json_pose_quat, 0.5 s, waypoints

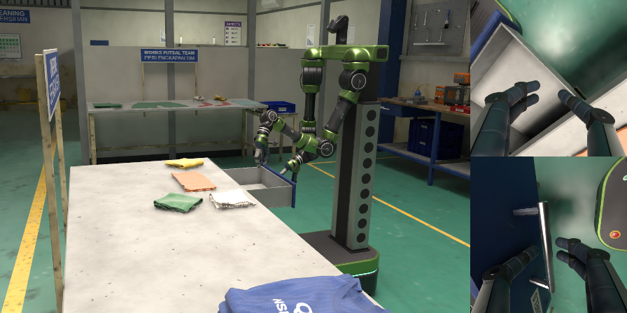R 350 18 689, 41 0 -91, -91 0 -41, 26, tips 0 -24 146, 12 19 147, -12 19 146. L 580 215 878, 0 0 -100, 77 64 0, 28, tips 0 23 145, 12 -22 147, -12 -22 146. Base. Camera 1425 2235 1441, -32 -92 -23, -95 33 1
{"right": {"position": [0.350, 0.018, 0.689], "rotation": [0.151, -0.690, 0.692, -0.149], "gripper": 0.026, "thumb": [0.000, -0.024, 0.146], "index": [0.012, 0.019, 0.147], "middle": [-0.012, 0.019, 0.146]}, "left": {"position": [0.580, 0.215, 0.878], "rotation": [0.001, 0.423, 0.906, 0.000], "gripper": 0.028, "thumb": [0.000, 0.023, 0.145], "index": [0.012, -0.022, 0.147], "middle": [-0.012, -0.022, 0.146]}, "base": [0.000, 0.000, 0.000]}

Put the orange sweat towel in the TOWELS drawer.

{"right": {"position": [0.348, -0.005, 0.811], "rotation": [0.075, -0.661, 0.743, -0.067], "gripper": 0.023, "thumb": [0.000, -0.021, 0.146], "middle": [-0.012, 0.020, 0.146]}, "left": {"position": [0.638, 0.194, 0.915], "rotation": [0.000, 0.265, 0.964, -0.001], "gripper": 0.055, "thumb": [0.000, 0.037, 0.145], "index": [0.012, -0.036, 0.147], "middle": [-0.012, -0.035, 0.146]}}
